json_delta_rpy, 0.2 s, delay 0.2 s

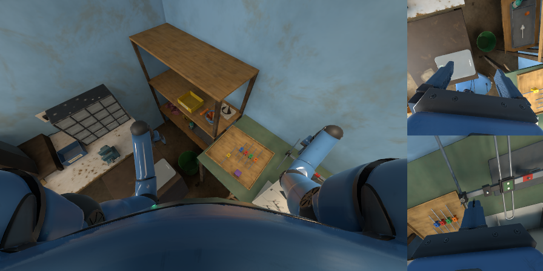R 414 -601 200, 0 0 -100, -81 -58 0, 3. L 477 273 238, 17 2 -98, 32 -95 4, 94. Base. Camera 98 -2 955, 51 -1 -86, -3 -100 0

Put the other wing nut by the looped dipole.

{"right": {"position": {"x": -4.7, "y": -6.5, "z": -7.1}, "rotation": {"roll": 0.3, "pitch": 0.4, "yaw": 1.6}, "grip": 0.00}}
